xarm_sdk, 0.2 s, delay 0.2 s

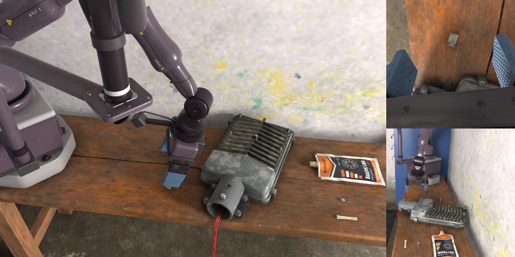R 236 -324 83, -29 18 -94, 54 84 0, 94. Camera -66 -794 695, 46 58 -67, 79 -61 0
arm.set_servo_cartesian([236.0, -323.6, 82.5, 180.0, -19.9, 147.1])
arm.set_gripper_position(850)

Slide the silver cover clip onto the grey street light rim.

arm.set_servo_cartesian([236.1, -326.5, 47.6, 179.8, -32.2, 126.4])
arm.set_gripper_position(261)
